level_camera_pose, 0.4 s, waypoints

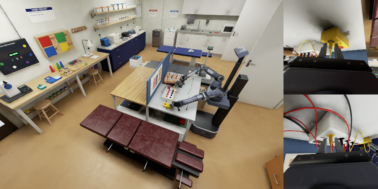R 533 1183 1571, -65 72 -23, 34 0 -94, 26. L 401 1206 1194, -29 72 63, -91 0 -42, 25. Base. Camera 1270, -1 64 77, 100 2 0
R633796643435572477534500406026 L600801549471572563409500458025 B500500500

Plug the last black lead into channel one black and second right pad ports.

R654781656446582482540507409026 L610784541476584549406492468026
